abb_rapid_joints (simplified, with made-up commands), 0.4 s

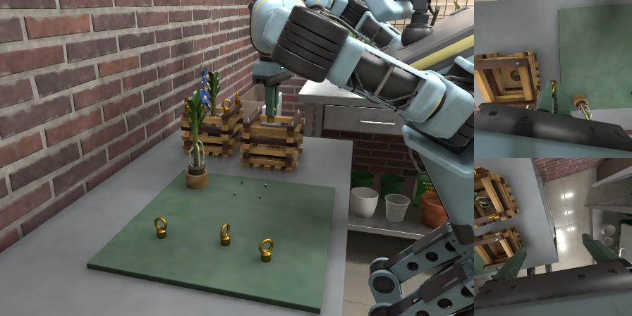R joints 158 41 -104 80 -64 106 -140, 534 -284 287, 0 0 -100, 0 -100 0, 110. L joints 148 34 -97 108 -65 92 57, 450 130 184, 0 1 -100, 27 96 1, 6. Torso joints 357. Base. Camera 253 1066 433, 27 -89 -36, -96 -29 0
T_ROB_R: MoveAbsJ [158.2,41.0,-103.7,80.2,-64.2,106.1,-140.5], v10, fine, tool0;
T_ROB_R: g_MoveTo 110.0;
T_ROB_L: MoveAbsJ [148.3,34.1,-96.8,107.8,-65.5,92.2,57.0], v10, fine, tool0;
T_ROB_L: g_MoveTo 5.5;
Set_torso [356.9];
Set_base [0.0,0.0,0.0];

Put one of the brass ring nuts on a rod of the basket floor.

T_ROB_R: MoveAbsJ [158.2,41.0,-103.6,80.3,-64.1,106.1,-140.4], v10, fine, tool0;
T_ROB_L: MoveAbsJ [149.0,19.4,-100.1,91.9,-63.3,89.4,90.7], v300, fine, tool0;
T_ROB_L: g_MoveTo 0.0;
Set_base [0.0,-0.1,0.0];
